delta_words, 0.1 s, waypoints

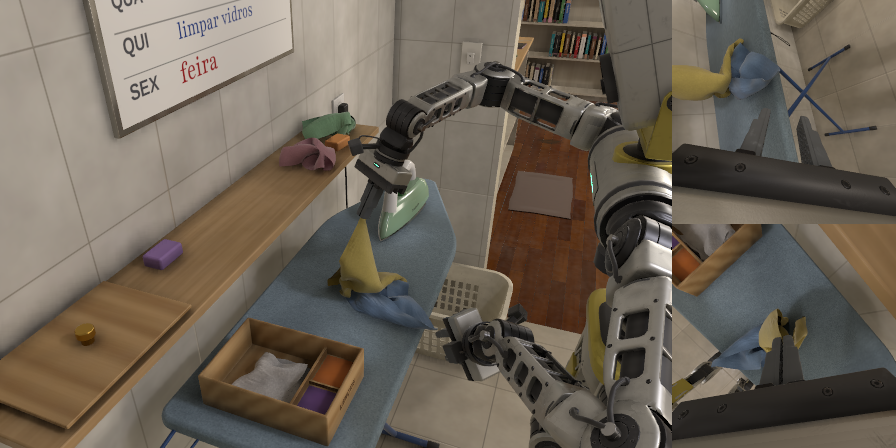R 49 552 1007, -38 92 -8, -58 -17 80, 1. L 192 707 772, -25 66 71, 36 74 -56, 35. Base. Camera 1653, -1 50 87, 100 2 0

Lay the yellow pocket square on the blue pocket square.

R right 15 down 10 near 5 tipaway 4 tipleft 1 close 1 L left 1 down 1 near 2 tipaway 0
